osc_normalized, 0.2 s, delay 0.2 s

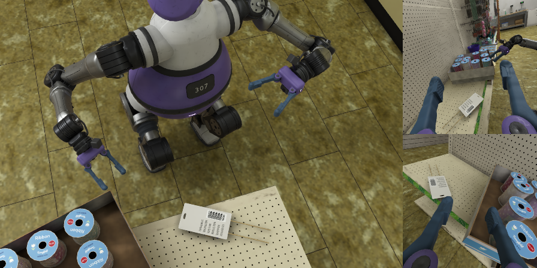R 343 -423 257, 86 27 -43, 30 -95 0, 60. L 420 68 469, 15 -99 -7, -99 -15 2, 100. Camera 901 -455 1456, -41 26 -87, 49 87 3

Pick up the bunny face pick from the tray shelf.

[0.102, 0.126, -0.125, -0.135, 0.156, 0.086, -0.20, 0.000, 0.000, 0.000, 0.000, 0.000, 0.000, -1.00]
